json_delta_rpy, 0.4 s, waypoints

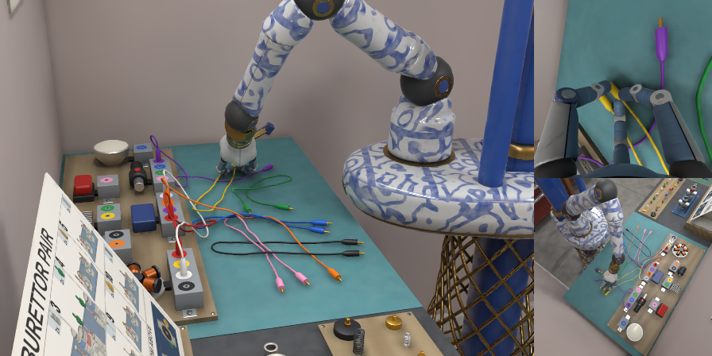R 487 -120 830, 11 -63 -77, -14 76 -64, 14, tips 0 -28 146, 6 -2 139, -12 1 140. Base. Camera 351 1390 1476, 4 -91 -41, -100 -4 1

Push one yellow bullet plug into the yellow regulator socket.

{"arm": {"position": {"x": 27.9, "y": 41.1, "z": 73.8}, "rotation": {"roll": 8.6, "pitch": -10.6, "yaw": -7.2}, "grip": 0.07, "thumb": {"thumb_x": 0.0, "thumb_y": -0.5, "thumb_z": 0.1}, "index": {"index_x": -15.1, "index_y": -1.4, "index_z": -9.7}, "middle": {"middle_x": 12.7, "middle_y": -0.6, "middle_z": -4.3}}, "base": {"forward": 0.5, "left": 0.1, "turn_left": 0.0}}
